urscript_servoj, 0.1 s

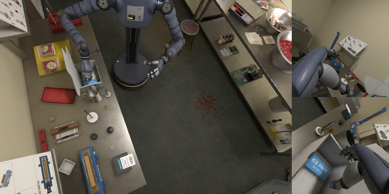R joints 17 69 -26 118 39 -56 15, 519 -366 986, 21 -29 -93, 92 39 9, 82, tips 15 0 124, 21 93 125, 4 101 124, -13 94 122, -28 95 107. L joints 22 35 -22 116 61 -26 56, 560 77 1169, 20 -97 -17, -94 -15 -29, 96, tips 15 12 123, 21 -106 124, 4 -106 125, -13 -107 122, -28 -104 102. Torso joints 774. Base. Camera 1079 -51 2062, -33 12 -94, 4 99 11
servoj([0.2944, 1.2041, -0.4581, 2.0633, 0.6725, -0.9782, 0.2667]) # right
rq_move(37) # right
set_thumb([0.015, 0.000, 0.124]) # right
set_index([0.021, 0.093, 0.125]) # right
set_middle([0.004, 0.101, 0.124]) # right
set_ring([-0.013, 0.094, 0.122]) # right
set_little([-0.028, 0.095, 0.107]) # right
servoj([0.3820, 0.6042, -0.3798, 2.0181, 1.0674, -0.4561, 0.9848]) # left
rq_move(0) # left
set_thumb([0.015, 0.012, 0.123]) # left
set_index([0.021, -0.106, 0.124]) # left
set_middle([0.004, -0.106, 0.125]) # left
set_ring([-0.013, -0.107, 0.122]) # left
set_little([-0.028, -0.104, 0.102]) # left
set_torso([0.774])
set_base([0.000, 0.000, 0.0000])

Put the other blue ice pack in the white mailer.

servoj([0.2549, 1.3927, -0.4352, 2.0845, 0.9284, -0.8375, 0.0905]) # right
rq_move(46) # right
set_middle([0.004, 0.094, 0.125]) # right
set_base([0.000, 0.000, -0.0003])
